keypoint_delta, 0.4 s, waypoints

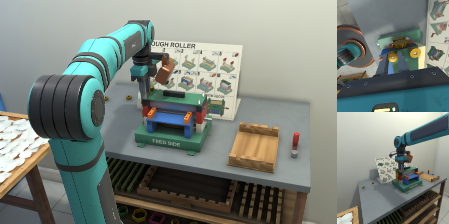R -112 561 1098, 0 100 0, 33 0 95, 25. Base. Camera 737, -3 50 86, 100 5 0

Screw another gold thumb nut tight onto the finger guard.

R500500500492500517507500484 B500500500
